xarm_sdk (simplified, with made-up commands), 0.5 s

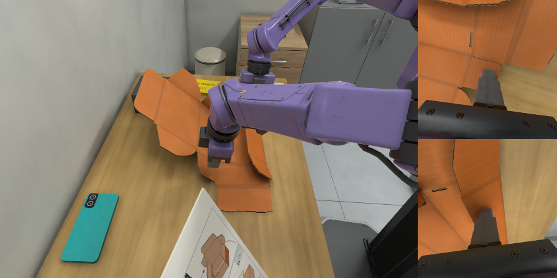R 492 -144 47, 3 32 -95, -99 -12 -7, 0. L 574 92 61, 16 -14 -98, -14 98 -17, 0. Base. Camera 514 540 566, 12 -72 -69, -99 -16 0
right.set_servo_cartesian([492.1, -143.8, 47.1, -175.8, 18.1, -81.9])
right.set_gripper_position(0)
left.set_servo_cartesian([574.1, 91.6, 60.7, -170.4, 7.7, -170.7])
left.set_gripper_position(0)
base.move(0.0, 0.0, 0.0)

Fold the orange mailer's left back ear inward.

right.set_servo_cartesian([492.9, -144.0, 43.1, -176.0, 18.1, -82.0])
left.set_servo_cartesian([609.3, 139.8, 26.2, -156.3, 16.6, -164.4])
base.move(-0.1, 0.0, 0.0)
